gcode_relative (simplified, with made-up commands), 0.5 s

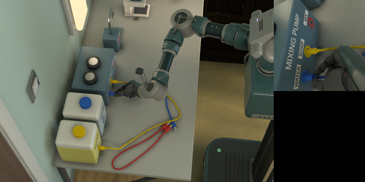R 629 -45 54, 86 25 -43, 0 -87 -50, 0, tips 15 36 124, 16 57 126, 6 43 72, -10 40 64, -21 39 58. Base. Camera 332 972 1736, 11 -52 -85, -99 -13 -4

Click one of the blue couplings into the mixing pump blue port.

G91 G1 X-49.4 Y-4.3 Z24.2 A-2.3 B1.4 C9.1 S13.5
M100 (thumb) -0.3 -8.7 0.1
M100 (index) -0.8 10.3 0.6
M100 (middle) 0.0 0.0 1.3
M100 (ring) 0.0 -0.1 2.4
M100 (little) -0.3 -0.1 1.4
